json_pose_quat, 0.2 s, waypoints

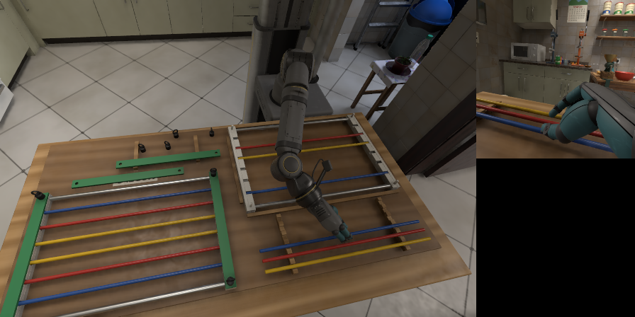R 702 -82 52, 29 69 -66, 95 -11 30, 6, tips 13 26 104, 13 53 106, 6 37 62. Base. Camera 829 -414 612, -55 16 -82, 19 98 6
{"arm": {"position": [0.702, -0.082, 0.052], "rotation": [0.152, -0.639, -0.650, -0.382], "gripper": 0.006, "thumb": [0.013, 0.026, 0.104], "index": [0.013, 0.053, 0.106], "middle": [0.006, 0.037, 0.062]}, "base": [0.000, 0.000, 0.000]}

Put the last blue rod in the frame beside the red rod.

{"arm": {"position": [0.702, -0.082, 0.036], "rotation": [0.153, -0.634, -0.653, -0.385], "index": [0.012, 0.053, 0.106], "middle": [0.006, 0.036, 0.061]}}
